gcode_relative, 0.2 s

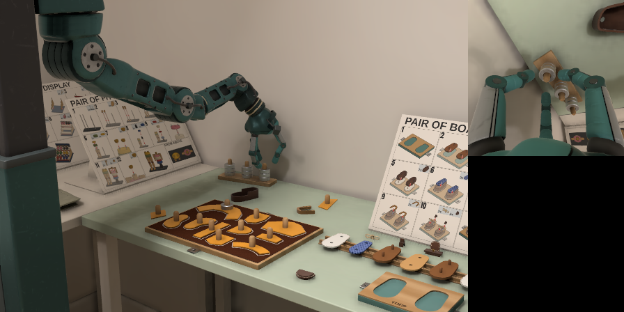R 722 -17 836, 14 1 -99, -58 81 -7, 46, tips 0 -31 152, 28 16 152, -27 16 152. Base. Camera -736 -1102 1349, 74 61 -27, 63 -77 -1

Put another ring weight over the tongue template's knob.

G91 G1 X-0.5 Y-0.5 Z-15.6 A0.0 B0.0 C0.0 S38.9
M100 (thumb) 0.0 0.1 0.8
M100 (index) 1.6 0.2 0.8
M100 (middle) -1.6 0.2 0.8
